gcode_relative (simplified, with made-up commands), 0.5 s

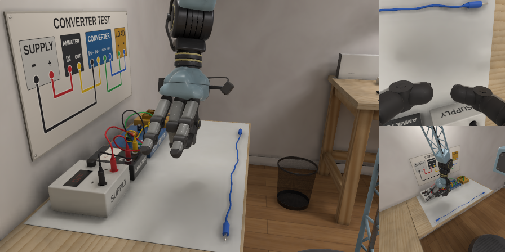R 509 320 120, -1 28 -96, 7 96 28, 20, tips 0 -23 158, 30 125 157, 0 21 160, -30 123 159. Camera 333 932 408, 24 -91 -35, -97 -26 0

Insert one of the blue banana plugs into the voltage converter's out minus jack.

G91 G1 X-48.9 Y35.5 Z-9.8 A0.5 B10.6 C-26.7 S20.1
